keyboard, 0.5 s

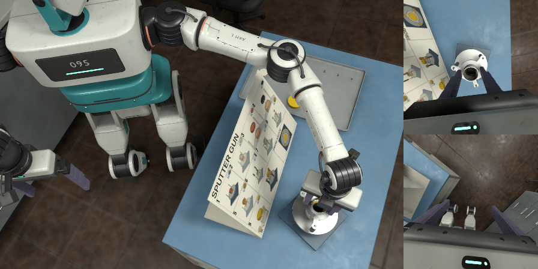R -441 770 253, 0 100 0, -100 0 -9, 128. L 216 992 248, 0 100 0, 89 0 -46, 57. Base. Camera 1127, -10 89 44, 99 12 0

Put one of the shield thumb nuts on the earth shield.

L> d2 r52 w29 q1 x12
